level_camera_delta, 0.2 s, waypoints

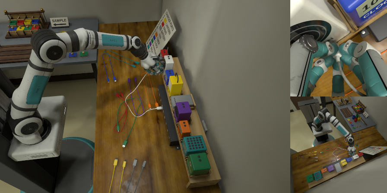R 89 798 835, 59 81 5, -80 59 -7, 3, tips 0 -15 143, 11 -2 146, 6 5 144, -5 5 144, -11 -1 145. Base. Camera 906, 1 78 63, 100 -1 0

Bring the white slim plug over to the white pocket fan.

R502502500500500502507t500511493i471508478m484480481r516480481l528506480 B500500500
